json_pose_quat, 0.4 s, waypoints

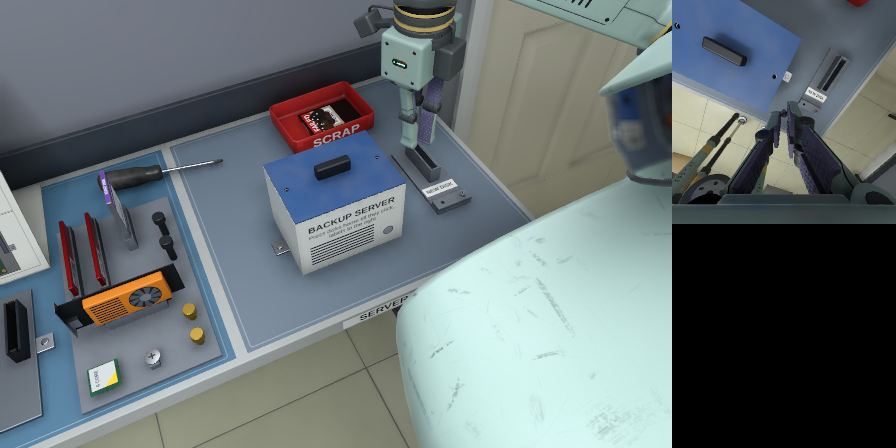R 541 -42 174, -1 0 -100, 45 -89 0, 7. Camera 104 249 611, 60 -24 -77, -42 -91 -4
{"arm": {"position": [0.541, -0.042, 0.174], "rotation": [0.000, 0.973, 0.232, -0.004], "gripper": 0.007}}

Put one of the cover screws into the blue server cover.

{"arm": {"position": [0.565, 0.088, 0.174], "rotation": [-0.002, 0.917, 0.399, -0.001], "gripper": 0.000}}
